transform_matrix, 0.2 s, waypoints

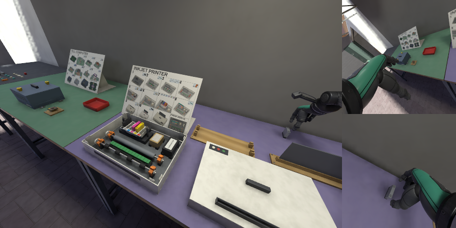R 423 -809 85, 1 1 -100, 61 -79 0, 44, tips 15 7 124, 15 87 125, 6 43 74, -10 40 66, -21 39 59. L 532 394 375, 34 1 -94, -94 -1 -34, 96, tips 15 12 123, 21 -106 124, 4 -106 125, -13 -107 122, -28 -104 102. Base. Camera 170 -31 439, 77 -30 -56, -32 -94 6
right matrix: 0.790 0.613 0.010 0.423 0.613 -0.790 0.005 -0.809 0.011 0.002 -1.000 0.085; gripper: 0.044; thumb: 0.015 0.007 0.124; index: 0.015 0.087 0.125; middle: 0.006 0.043 0.074; ring: -0.010 0.040 0.066; little: -0.021 0.039 0.059
left matrix: 0.014 -0.941 0.337 0.532 -1.000 -0.011 0.010 0.394 -0.006 -0.337 -0.941 0.375; gripper: 0.096; thumb: 0.015 0.012 0.123; index: 0.021 -0.106 0.124; middle: 0.004 -0.106 0.125; ring: -0.013 -0.107 0.122; little: -0.028 -0.104 0.102
base: 0.000 0.000 0.000

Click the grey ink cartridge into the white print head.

right matrix: 0.792 0.610 0.011 0.424 0.610 -0.792 -0.003 -0.811 0.007 0.009 -1.000 0.075; index: 0.015 0.088 0.125; little: -0.022 0.039 0.060
left matrix: 0.014 -0.941 0.338 0.532 -1.000 -0.011 0.010 0.395 -0.005 -0.338 -0.941 0.375
